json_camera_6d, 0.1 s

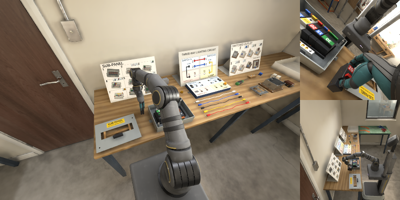R -57 36 752, -2 63 78, 19 77 -61, 43, tips 13 11 105, 17 66 105, 3 67 105. Base. Camera 681, 0 -68 -74
{"arm": {"position": [-0.057, 0.036, 0.752], "rotation": [0.981, -0.140, 0.137, 0.195, 0.766, -0.612], "gripper": 0.043, "thumb": [0.013, 0.011, 0.105], "index": [0.017, 0.066, 0.105], "middle": [0.003, 0.067, 0.105]}, "base": [0.000, 0.000, 0.000]}

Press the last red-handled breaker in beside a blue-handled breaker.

{"arm": {"position": [-0.051, -0.005, 0.707], "rotation": [0.991, -0.094, 0.092, 0.129, 0.824, -0.551], "gripper": 0.028, "thumb": [0.014, 0.028, 0.102], "index": [0.017, 0.055, 0.103], "middle": [0.004, 0.060, 0.103]}, "base": [0.000, 0.000, 0.000]}
